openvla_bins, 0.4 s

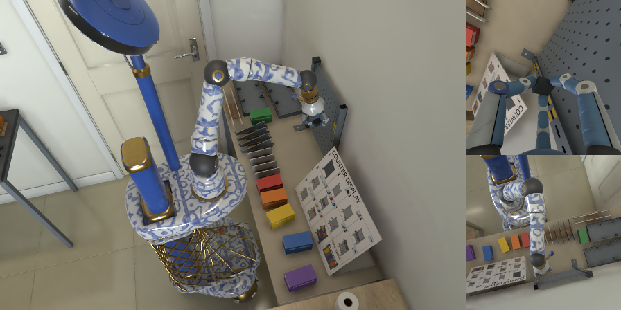R 352 -142 1483, 33 51 79, 90 -43 -10, 27, tips 0 -21 146, 19 10 146, -19 10 146. Base. Camera 2217, -8 -61 -79

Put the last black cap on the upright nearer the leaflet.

128 99 58 128 133 134 22 128 128 128 127 129 129 129 129 128 128 128 128
